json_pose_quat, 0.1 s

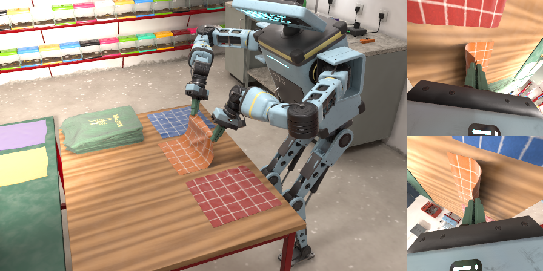R 501 -129 911, 38 48 -79, -80 -27 -54, 3. L 504 115 910, 48 -13 -87, 87 -7 49, 3. Base. Camera 1020 1329 1693, -31 -81 -50, -93 37 -2
{"right": {"position": [0.501, -0.129, 0.911], "rotation": [0.321, -0.796, 0.512, -0.029], "gripper": 0.003}, "left": {"position": [0.504, 0.115, 0.910], "rotation": [0.215, 0.717, 0.648, 0.141], "gripper": 0.003}, "base": [0.000, 0.000, 0.000]}

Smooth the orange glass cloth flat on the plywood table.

{"right": {"position": [0.486, -0.128, 0.896], "rotation": [0.319, -0.808, 0.494, -0.050], "gripper": 0.004}, "left": {"position": [0.489, 0.116, 0.895], "rotation": [0.224, 0.719, 0.640, 0.155], "gripper": 0.005}}
